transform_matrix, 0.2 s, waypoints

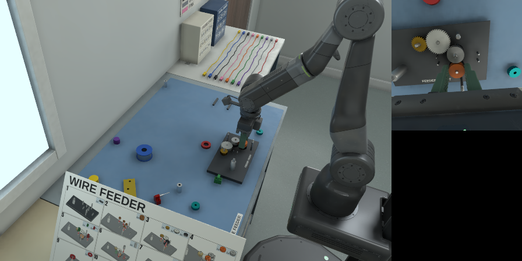R 395 -61 906, 0 0 -100, 0 -100 0, 28. Base. Camera 253 843 1688, 26 -72 -64, -92 -39 7
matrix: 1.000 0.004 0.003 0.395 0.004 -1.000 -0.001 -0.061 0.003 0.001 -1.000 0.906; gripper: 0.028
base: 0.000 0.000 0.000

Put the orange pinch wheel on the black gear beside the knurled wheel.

matrix: 1.000 0.004 0.003 0.395 0.004 -1.000 -0.001 -0.060 0.003 0.001 -1.000 0.904; gripper: 0.018
